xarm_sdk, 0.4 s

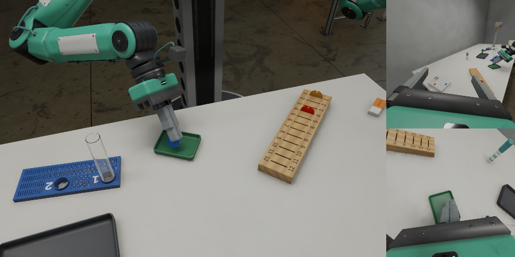R 565 -317 44, 63 13 -76, 61 -70 38, 0. L 608 260 242, 62 -78 -10, -77 -58 -27, 110. Camera 998 -418 485, -68 22 -69, 35 94 -4
right.set_servo_cartesian([564.9, -316.8, 44.4, 153.7, -31.5, 55.4])
right.set_gripper_position(3)
left.set_servo_cartesian([608.2, 260.4, 241.7, -110.0, -73.1, -121.9])
left.set_gripper_position(850)

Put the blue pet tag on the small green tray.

right.set_servo_cartesian([565.4, -314.0, 38.4, 153.8, -31.6, 55.3])
right.set_gripper_position(1)
left.set_servo_cartesian([608.1, 260.5, 241.7, -109.9, -73.0, -122.1])
